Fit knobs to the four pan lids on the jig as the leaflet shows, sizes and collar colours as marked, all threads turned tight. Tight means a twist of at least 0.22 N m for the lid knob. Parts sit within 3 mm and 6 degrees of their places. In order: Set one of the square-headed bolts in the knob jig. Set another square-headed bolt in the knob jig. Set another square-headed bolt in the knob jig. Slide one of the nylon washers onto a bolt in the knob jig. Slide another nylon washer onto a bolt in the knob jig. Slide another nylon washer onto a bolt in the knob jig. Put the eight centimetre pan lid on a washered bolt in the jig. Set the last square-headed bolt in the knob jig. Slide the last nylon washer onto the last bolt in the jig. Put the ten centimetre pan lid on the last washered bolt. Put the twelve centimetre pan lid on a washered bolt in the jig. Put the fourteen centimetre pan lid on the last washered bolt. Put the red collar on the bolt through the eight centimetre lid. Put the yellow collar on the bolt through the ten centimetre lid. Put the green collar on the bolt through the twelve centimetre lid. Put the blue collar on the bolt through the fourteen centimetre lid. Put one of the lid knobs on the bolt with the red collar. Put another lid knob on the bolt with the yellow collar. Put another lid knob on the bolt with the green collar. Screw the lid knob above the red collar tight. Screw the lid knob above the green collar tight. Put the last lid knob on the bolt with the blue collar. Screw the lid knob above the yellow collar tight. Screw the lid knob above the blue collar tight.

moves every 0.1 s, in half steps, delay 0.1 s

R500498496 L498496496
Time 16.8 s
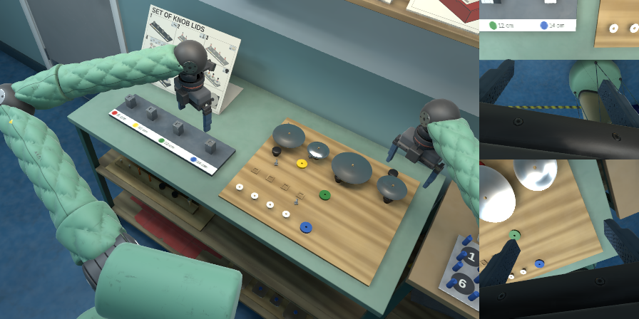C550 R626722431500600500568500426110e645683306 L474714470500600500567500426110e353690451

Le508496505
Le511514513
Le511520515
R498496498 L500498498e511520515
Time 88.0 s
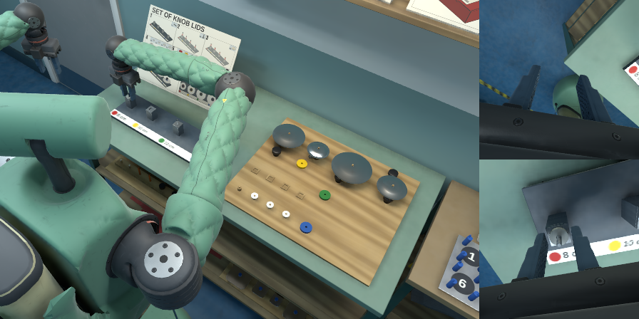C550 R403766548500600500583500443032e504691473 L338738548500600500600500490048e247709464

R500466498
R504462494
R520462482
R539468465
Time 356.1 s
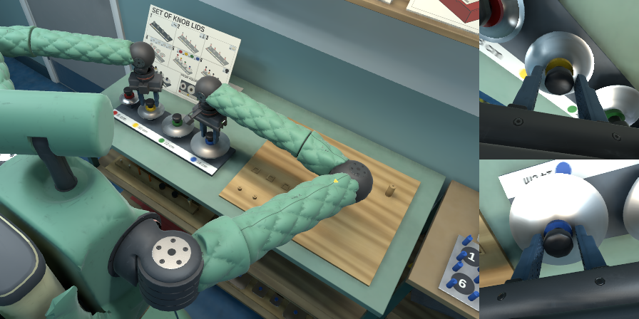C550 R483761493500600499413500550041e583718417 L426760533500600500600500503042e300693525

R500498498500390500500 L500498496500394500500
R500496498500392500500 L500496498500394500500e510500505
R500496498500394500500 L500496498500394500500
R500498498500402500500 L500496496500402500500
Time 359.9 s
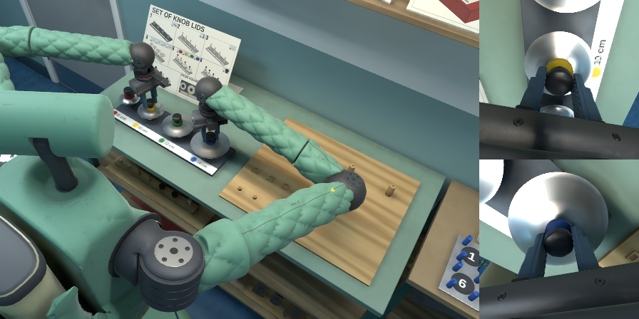C550 R484762493500600500598500518032e581728417 L426760533500600500424501436032e300693525

R498498498502608500500 L500496496500608500500e510500505
R498498500502606502500 L500496496500606502500
R498498500502610502500e492524501 L500496496500610502500
R498498500502612502500 L500496496500612500500
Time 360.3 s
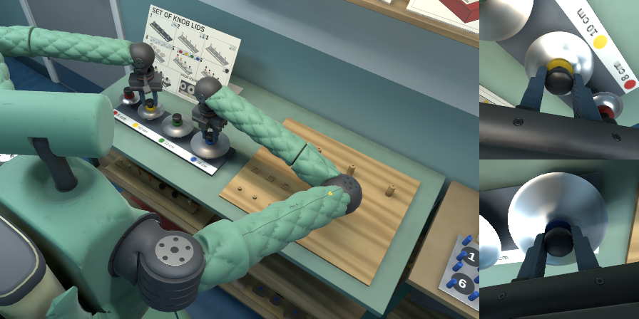C550 R484762493501600500582499443032e580732417 L426760533500600500400500509032e300693525

R498498500502610502500 L500496496498610500500e506500504
R498498500502612502500 L500496496500612500500
R500498498502612500500 L500496496500612500500
R500498498502606500500 L500498496500604500500e508498505
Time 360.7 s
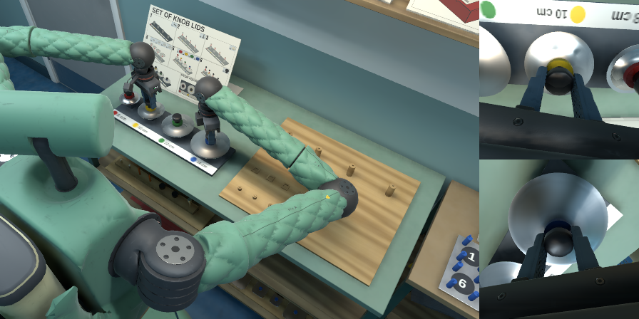C550 R483762493500600499516499401032e578737417 L426760533500600500437500578032e300693525

R500498498502566500500e494516500 L500498496500566500500
R500498498502528500500 L500498496500530500500
R500498498502510500500
hold
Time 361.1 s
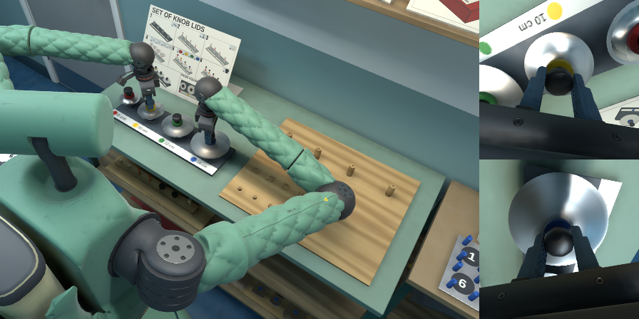C550 R483762493500600500479500402032e577740417 L426760533500600500470500595032e300692525

hold
R500498498500504500514 L500496498500504500514
hold
hold
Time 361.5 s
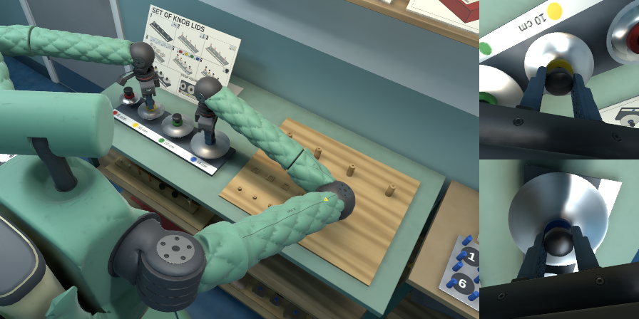C550 R483762493501600499479500402032e577740417 L426760533500600500469501595032e300692525

hold
hold
hold
R500484498e508474505 L500486496
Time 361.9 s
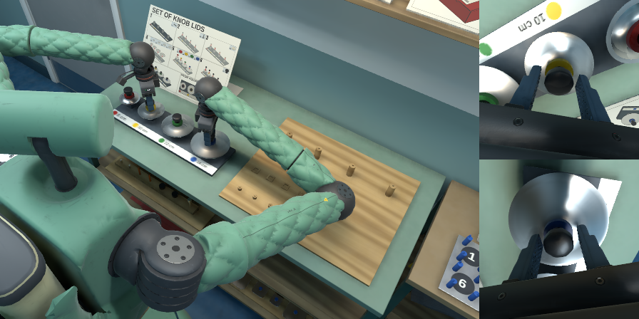C550 R483762493500600500477500403046e577740417 L426760533500600500471501596046e300692525

R500470498e517440507 L500472496
R500454498e517422511 L500458496
R500448496e515422509 L500452498
R500450496500496502500e513420507 L500452498500494502500
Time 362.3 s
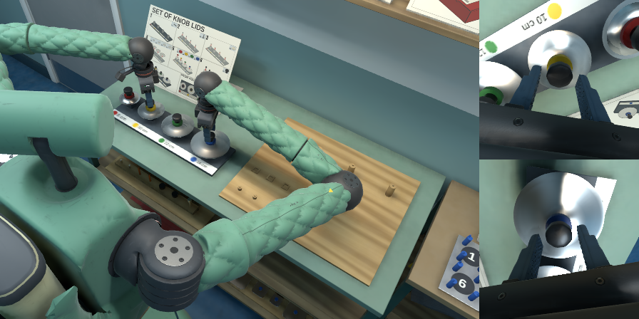C550 R483755493501600500477500403046e580730418 L426754533501600500471501596046e300691525

R500456496500490502500e512424505 L500454496500488502500
R500456494500482500500e506446504 L496450494500480500500
R499452492500476500500e506444502 L493444491500474500500
R497448486500472500500e506432500 L483442485502470500500
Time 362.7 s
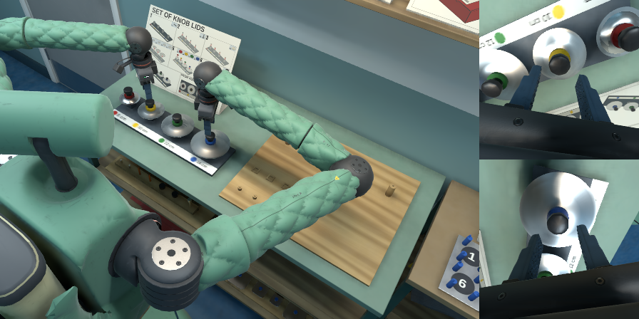C550 R483746493500600500486500401046e582714419 L425745532500600499461501592046e299688524

R496450480500472500500e506448498 L474448476500470500500
R492456469500474500500e504472496 L462464469500470500500
R489468461500474500500 L457482466500472500500
R490478453500474500500 L457492466500470500500
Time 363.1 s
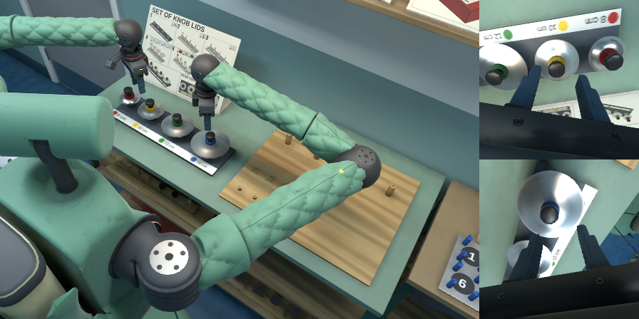C550 R482737488501600500507500400046e584703418 L419736527500600500442500581046e294687520

R488496449500474502500 L462506469500472502500
R490500451500474502500 L472510478500476502500
R491506459500474500500 L483514485500484500500
R494512471500480500500 L493510491500492500500
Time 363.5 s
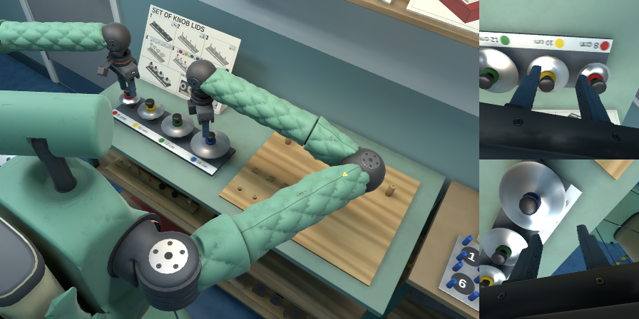C550 R480736478500600500526500403046e586702415 L411737522500600500428500569046e286689515

R496512480500484500500
R499508488
hold
hold
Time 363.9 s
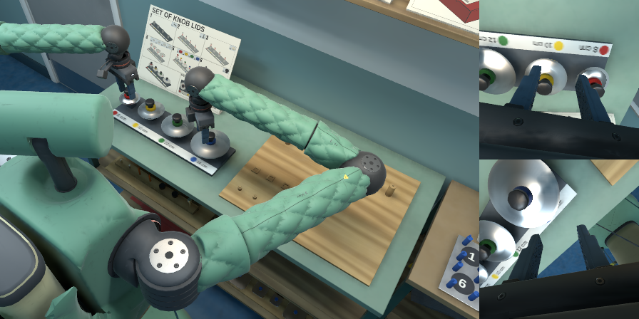C550 R479739475500600501535500406046e586704414 L411739522500600500426500567046e285690514

R498496498
hold
hold
hold
hold
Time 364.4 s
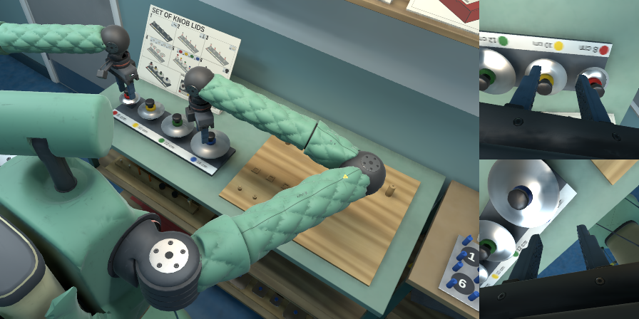C550 R479738475500600500535500406046e586704414 L411739522500600500426500567046e285690514

hold
hold
hold
hold
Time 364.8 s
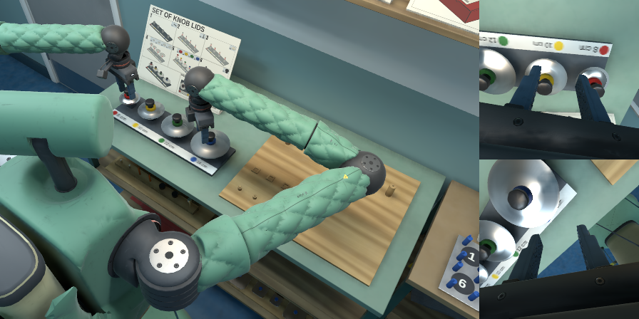C550 R479738475500600500535500406046e586704414 L411739522500600500426500567046e285690514

hold
hold
hold
hold
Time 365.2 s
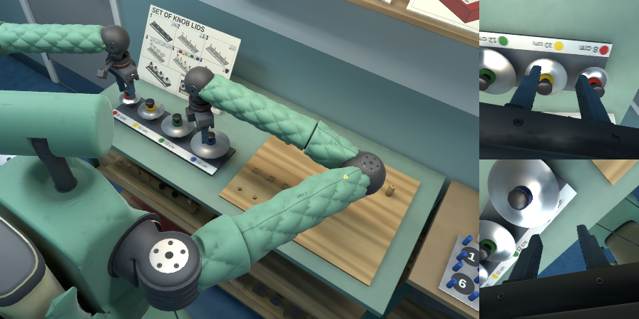C550 R479738475500600500535500406046e586704414 L411739522500600500426500567046e285690514

done
